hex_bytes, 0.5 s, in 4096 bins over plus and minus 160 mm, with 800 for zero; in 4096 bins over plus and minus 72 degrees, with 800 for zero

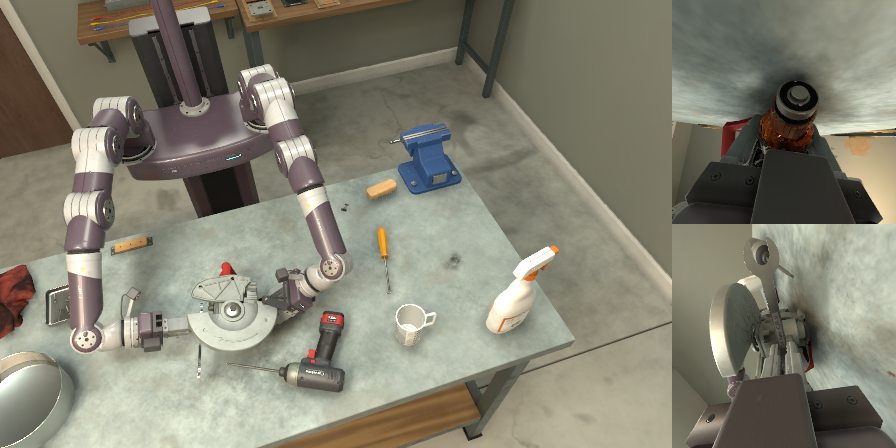R -359 1020 520, 92 29 25, -31 95 6, 10. L -201 1076 585, -76 62 -17, 13 -11 -99, 62. Base. Camera 2007, -3 78 62, 100 3 0

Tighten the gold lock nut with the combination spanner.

7AA7965B8800800800FF480080080080080080073F800800800
